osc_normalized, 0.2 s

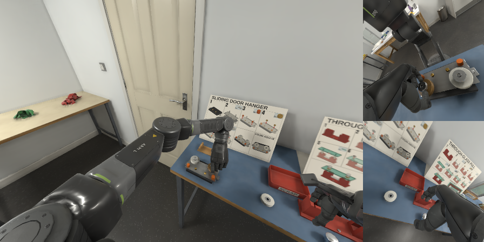R 438 -212 137, 0 0 -100, 98 -20 0, 59, tips 15 10 124, 23 84 125, 6 84 125, -10 40 67, -22 39 60. L 497 125 43, 0 1 -100, 96 26 0, 15, tips 17 -25 107, 17 -67 108, 7 -44 74, -9 -40 65, -21 -39 59. Base. Camera 80 45 577, 71 44 -54, 52 -85 -1

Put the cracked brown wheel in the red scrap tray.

[0.000, 0.000, 0.000, 0.000, 0.000, 0.000, -0.24, 0.000, 0.000, 0.000, 0.000, 0.000, 0.000, 0.000, 0.000, 0.000, 0.000, 0.000, 0.000, 0.000, 0.000, 0.000, 0.002, 0.000, 0.000, 0.003, -0.001, 0.038, 0.72, 0.000, 0.000, 0.000, 0.004, 0.012, 0.000, 0.000, 0.000, 0.000, 0.000, 0.000, 0.000, 0.000, 0.000, 0.000, 0.000, 0.000, 0.000]
